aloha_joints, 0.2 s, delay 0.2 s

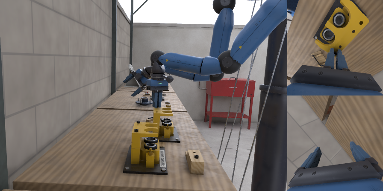R joints 28 -3 106 -7 -56 -64, 515 -469 171, 61 -43 -66, -34 61 -71, 94. L joints -44 28 70 0 -98 -38, 459 -145 127, 0 0 -100, 99 14 0, 12. Torso joints 831. Base. Camera 865 967 348, -29 -95 -15, -96 29 3
[-0.764, 0.493, 1.218, -0.003, -1.714, -0.666, 0.13, 0.484, -0.046, 1.852, -0.118, -0.969, -1.109, 1.00, 0.831, 0.000, 0.000, 0.000]

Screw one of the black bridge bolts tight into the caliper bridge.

[-0.764, 0.494, 1.215, 0.001, -1.712, -1.549, 0.00, 0.486, -0.046, 1.852, -0.117, -0.969, -1.111, 1.00, 0.831, 0.000, 0.000, 0.000]
